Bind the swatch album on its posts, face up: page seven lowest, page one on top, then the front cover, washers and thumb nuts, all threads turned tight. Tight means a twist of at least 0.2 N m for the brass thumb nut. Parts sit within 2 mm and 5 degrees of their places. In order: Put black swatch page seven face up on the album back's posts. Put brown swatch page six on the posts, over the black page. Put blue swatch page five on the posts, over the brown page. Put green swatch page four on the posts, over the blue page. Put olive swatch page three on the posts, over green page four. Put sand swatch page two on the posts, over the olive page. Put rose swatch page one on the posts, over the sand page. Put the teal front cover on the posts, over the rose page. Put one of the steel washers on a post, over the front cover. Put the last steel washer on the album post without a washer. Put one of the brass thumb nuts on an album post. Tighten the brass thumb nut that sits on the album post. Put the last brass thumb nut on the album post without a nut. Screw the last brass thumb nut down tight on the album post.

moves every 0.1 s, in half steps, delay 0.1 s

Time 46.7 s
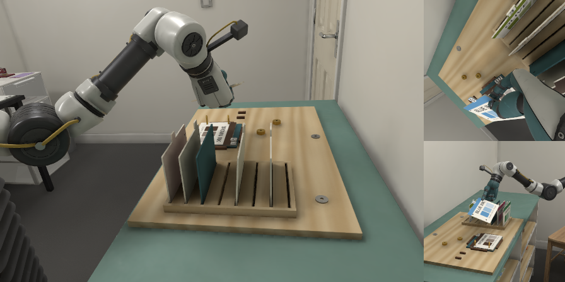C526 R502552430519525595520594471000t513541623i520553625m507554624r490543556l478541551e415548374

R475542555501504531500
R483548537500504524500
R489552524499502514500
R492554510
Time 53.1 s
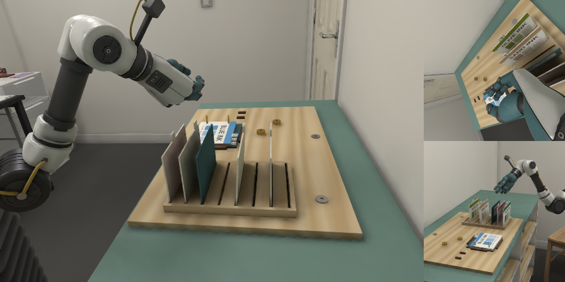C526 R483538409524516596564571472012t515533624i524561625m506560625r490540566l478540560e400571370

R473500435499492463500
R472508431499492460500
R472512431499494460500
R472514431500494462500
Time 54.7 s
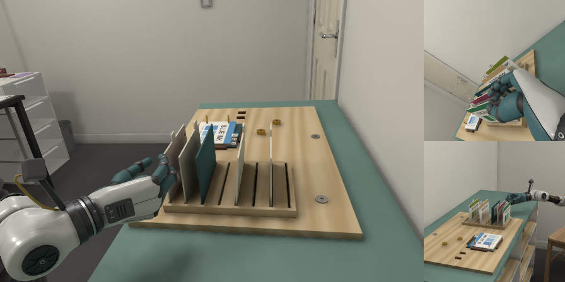C526 R467568367517500599599501483012t515533624i524561625m506560625r490540566l478540560e363586291

R497524503
hold
hold
R499496501
hold
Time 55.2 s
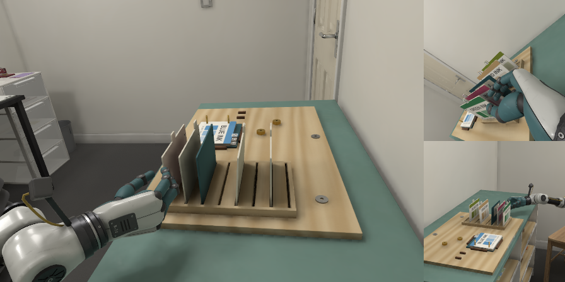C526 R467573367516500599599500484012t515533624i524561625m506560625r490540566l478540560e361587293

hold
hold
R500496503
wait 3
R501498510
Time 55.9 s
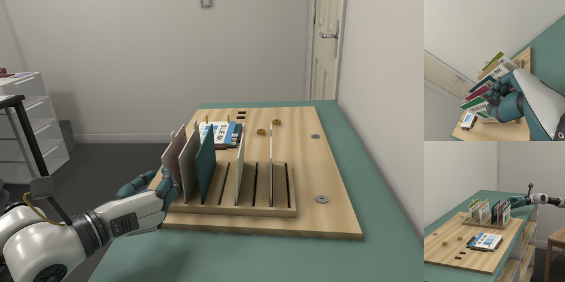C526 R467573367516500599599500484012t515533624i524561625m506560625r490540566l478540560e361587293

R503498519
R506496527
R504498531
R504496529501500499500
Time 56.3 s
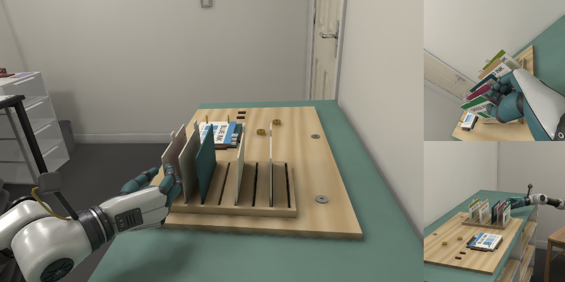C526 R468574372516500599599500484012t515533624i524561625m506560625r490540566l478540560e362591300

R500496521
R499496511500500500500
hold
hold
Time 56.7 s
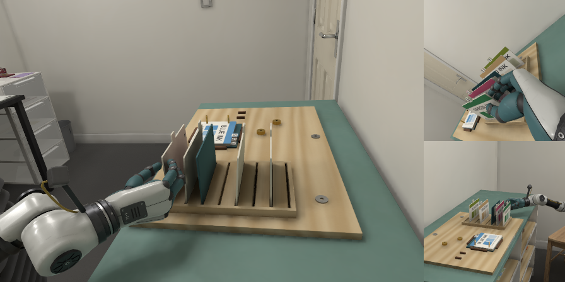C526 R469574375516500599599500484012t515533624i524561625m506560625r490540566l478540560e362593304

Rt500504500i500496500m500496500
hold
Ri500496500m500496500
Rt500503500i500496500m500496500
Rt500503500i500496500m500496500
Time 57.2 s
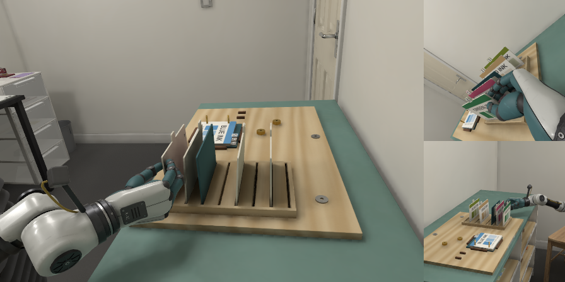C526 R469574375517500599599500483005t515537624i524557625m506556625r490540566l478540560e363593304

Rt500503500i500496500m500496500
Rt501504499i499498499m500498499
Rt502517493i498493496m500492495r500501498l501500498
Rt504529486i497488494m499487492r500500497
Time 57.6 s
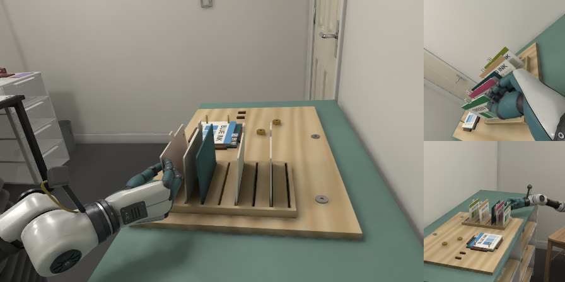C526 R469574375517500599599500483000t515538624i524553625m506554626r490540566l478540560e363593304

Rt504531483i497486493m498485491r500500497l501500497
Rt504530484i497485493r500500497
R499488501r500500497l500500498
R499476501i495486494r500500497l500500498
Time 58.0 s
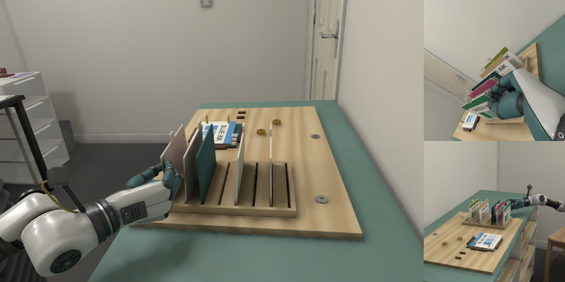C526 R469574375517500599599500483000t516541623i525552624m509553624r490540563l479540556e362593304

R500456500r500500497l500500498
R499436499
R500414500r500501497l500501498
R499398501
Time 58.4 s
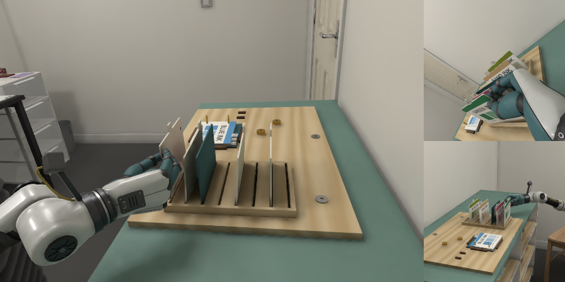C526 R469564374517500599599500483000t516541623i525552625m509553624r490540559l479540554e367591303

R497388503
R498386504m496485491r500501499l500501498
R501398510501500504500
R503416519501502510500
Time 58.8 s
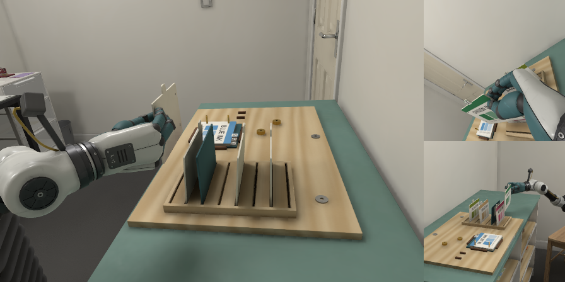C526 R469544375517500599599500483000t516541623i525552625m508553624r490541557l478541552e375588301

R510446532502504520500t505530484r499501499
R516470545501504528500
R520492555501504534500
R518500559500506535500
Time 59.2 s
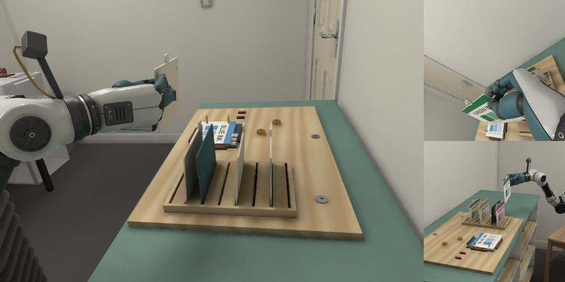C526 R472533380518501598597514482000t515541623i525552625m505553624r490542556l478542551e387588316

R520502560500506538500
R520502560500506538500
R521502559501506540500
R520504558501506540500
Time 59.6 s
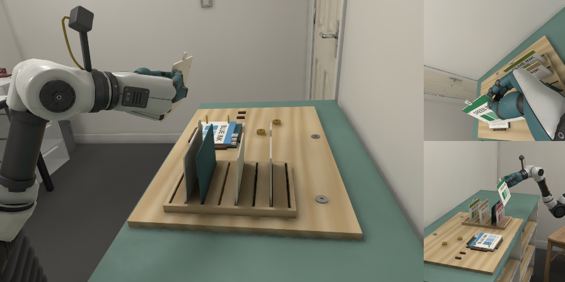C526 R478534394522507597588542478000t515541623i525552625m505553624r490542556l478542551e395584350

R520502558500504538500
R521504559500504538500
R521510559500506538500i495485492r500501500
R520518560500506538500
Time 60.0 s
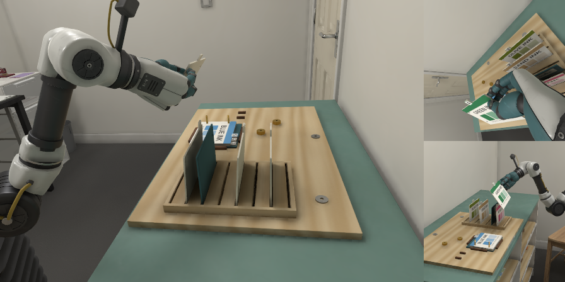C526 R482535404522512597574562475000t515541623i525552625m505553624r490542556l478542551e400576362

R518526559500506538500
R520532558501506540500i493488494
R521534556501506540500
R523536558500506538500
